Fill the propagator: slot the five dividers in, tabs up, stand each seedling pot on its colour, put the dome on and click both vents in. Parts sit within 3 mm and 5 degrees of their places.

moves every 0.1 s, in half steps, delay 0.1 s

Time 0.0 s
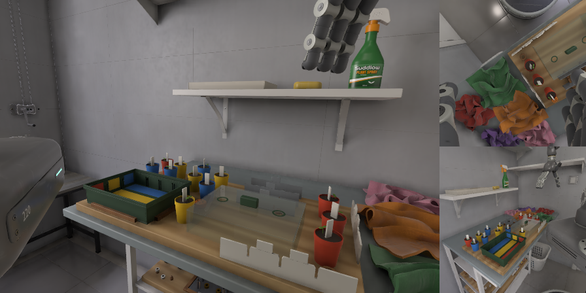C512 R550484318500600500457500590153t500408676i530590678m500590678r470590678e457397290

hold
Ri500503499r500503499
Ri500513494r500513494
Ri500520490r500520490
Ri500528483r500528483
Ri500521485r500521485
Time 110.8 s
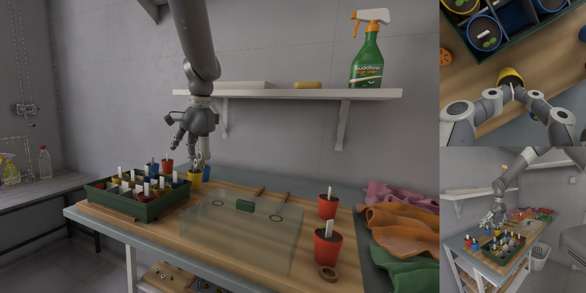C512 R483545415492599514449484584000t500487675i530620661m500508677r470619662e470424324

R499428497t500511495i500492506m500484492r500491506
R497422498499502502500i500492506r500493505
R492424495499508502500i500492506r500493505
R470438476498530499500i500492505r500492505
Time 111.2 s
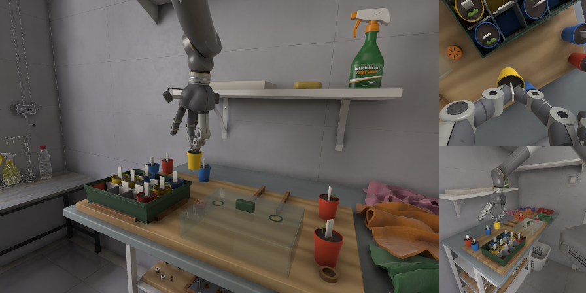C512 R482529414492599514451484586000t500488675i530611668m500508677r470610669e464416318

R444454458498552499500i500494504r500496503
R426474444498566499500
R422492439496574500500i500497502r500499500
R422502439494576501500i500498501r500502499
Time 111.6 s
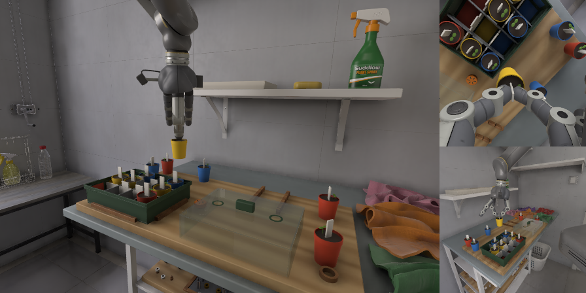C512 R468522402500599514497486599000t500488675i530605672m500508677r470605672e445404310

R425506443497572501500
R436528451497560501500
R452552463496546502500i500498501
R476556482498526503500
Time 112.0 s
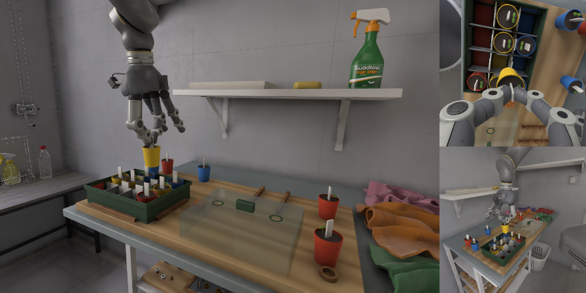C512 R454529391506599511542487590000t500488675i530603673m500508677r470606672e434399307

R493544493
R498522496500500500500i500498501
R500506500
hold
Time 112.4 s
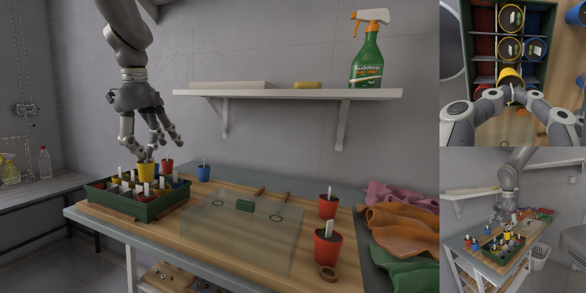C512 R453535390506599511545488588000t500488675i530601674m500508677r470606672e435401310

Ri500498501
R500502500
R500514500500502500500
R502528501
R502538501
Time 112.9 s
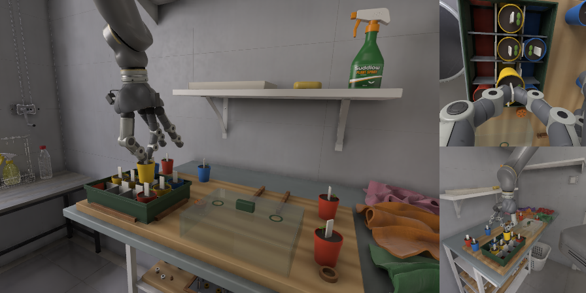C512 R453537390506599511546488588000t500488675i530600675m500508677r470606672e437402312

R500542500
R499538497
R499534497
R500528500
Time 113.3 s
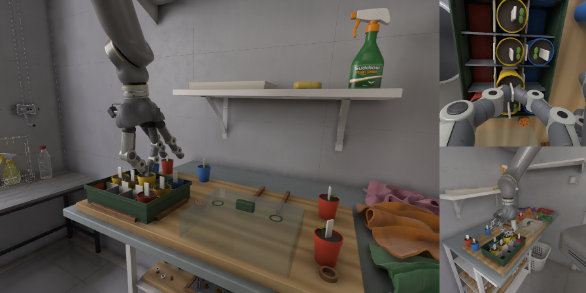C512 R453546390506599510546488588000t500488675i530600675m500508677r470606672e440405317

R500520500e511510512
Re507506504
hold
R500498500
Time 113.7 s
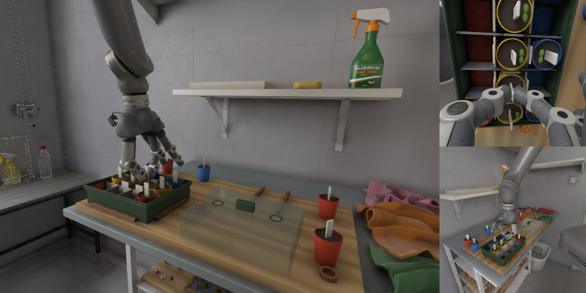C512 R453549390506599510546488588000t500488675i530600675m500508677r470606672e442406319

R500500500
Rt500508497i500499500m500488495
Rt500503499m500496498r500501500
Rt500499500i500501500m500501500
Rt500498500i500501500m500502500
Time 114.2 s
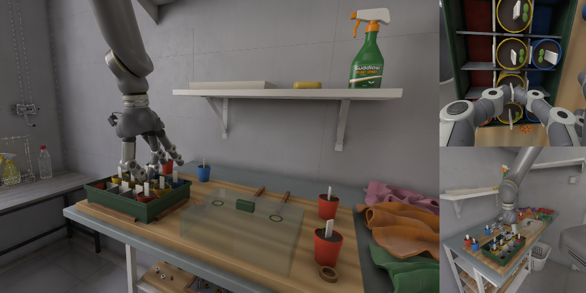C512 R453549390506599510546488588000t500487676i530598675m500509678r470606672e442406319

Rt500496500m500503500r500500501
Rt500496500m500503500
Rt500495500i500512493m500506500r500508494
Ri500514491
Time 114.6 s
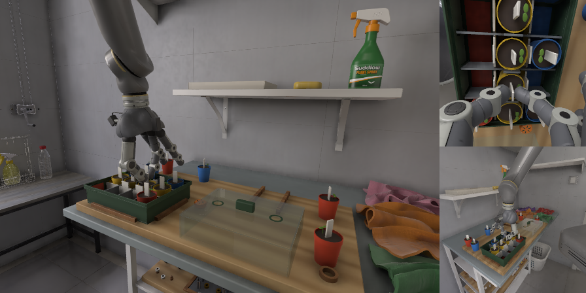C512 R453549390506599510546488588006t500483676i530600675m500513678r470607671e442406319

Ri500512492r500514489
Ri500513490r500514489
R500496500i500514488r500510492
R500476500i500512490r500507495
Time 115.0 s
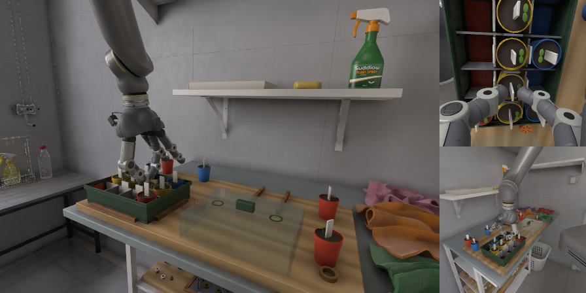C512 R453549390506599510546488588013t500481676i530615665m500517678r470616664e442406319

R499456506498496499500i500508493r500505496
R494450529501472498500i500503497r500505496
R488458556500444500500i500505496r500505495
R485476576500428500500i500505496r500503497
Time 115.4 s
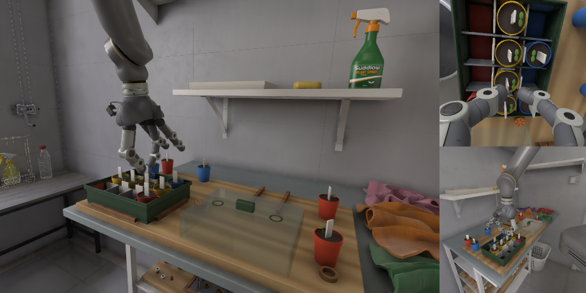C512 R452540395505599512531487594014t500480676i530620661m500517678r470622660e441404316

R485494585502422501500i500505496r500504497
R485502585502418501500r500503497
R485502585502418501500r500503497
R482500585503418502500i500501499
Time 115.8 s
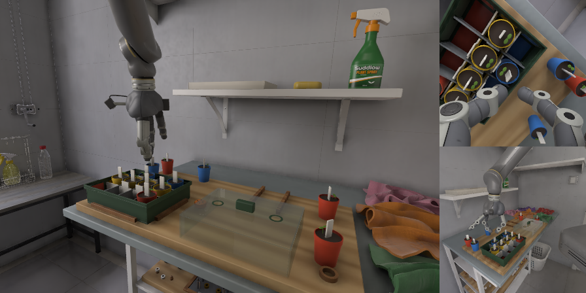C512 R448538413497599512472487595014t500480676i530624658m500517678r470623658e453414326

R481500587503418502500
R485500585502420501500
R484504578502426501500
R488516556502446501500
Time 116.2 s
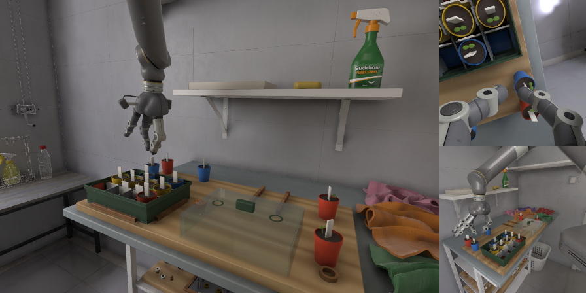C512 R444539432488599508422486561014t500480676i530623658m500517678r470624657e461429340

R493524533502468501500
R497516512502486501500
R501504503
hold
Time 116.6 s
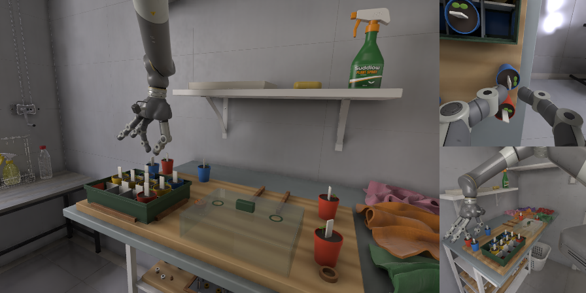C512 R442542439486599506411485542014t500480676i530623658m500517678r470624657e462434344

hold
R500518500
R500536500503502499500e513518506
R500540500e513518506
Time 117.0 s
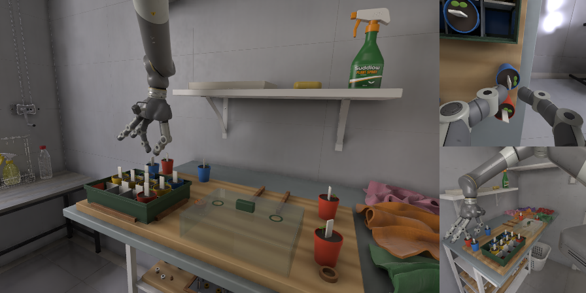C512 R442545439486599506411485542014t500480676i530623658m500517678r470625657e464436345

R501530498500502500500
R501514498
hold
hold
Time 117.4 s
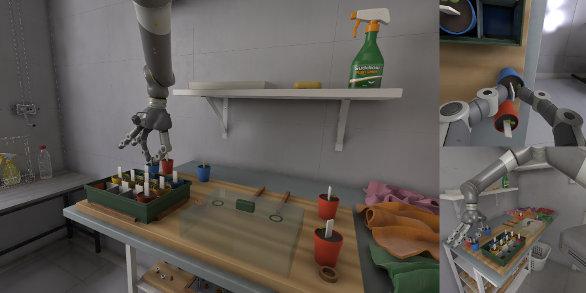C512 R442550439486599507411484543014t500480676i530623658m500517678r470625657e464438346

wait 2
R500500500t500505500m500495500
R500502500
Rm500495500
Rt500505500m500495500
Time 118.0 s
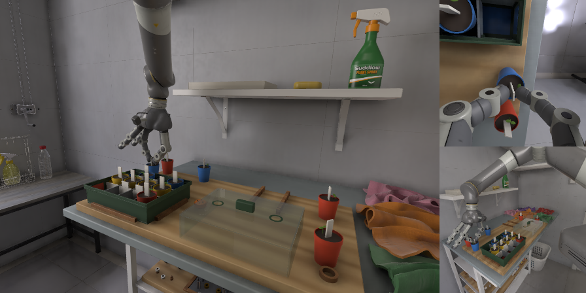C512 R442551439486599507411484543005t500484676i530623658m500513678r470625657e464438346

Rt500505500m500495500
Rm500495500
R500496500t500501499i500501499m500497498
R500490500t500505497i500499501m500490495r500496504
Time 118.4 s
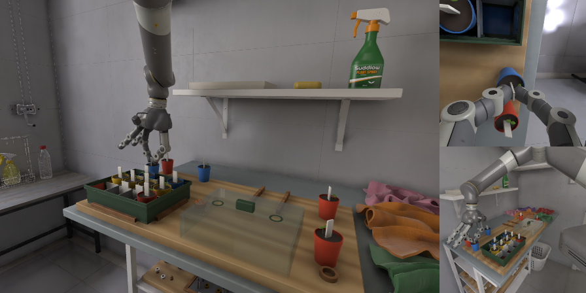C512 R442550439486599507411484543000t500487676i530623658m500510679r470625657e464438346

R500472500t500509495i500495504m500484492r500493506
R500452500t500511495i500491507m500484492r500493506
R501432498500502500500i500492507r500492506
R499424494500508500500i500492506r500492506
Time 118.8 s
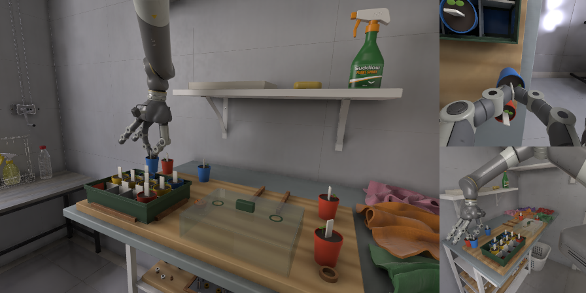C512 R442540439486599507411484544000t500488675i530616665m500509677r470617663e463433343

R495432482500530500500i500492506r500492506
R490448468498556499500i500495504r500492505
R486470458498572499500r500492505
R485490455498578499500r500493504
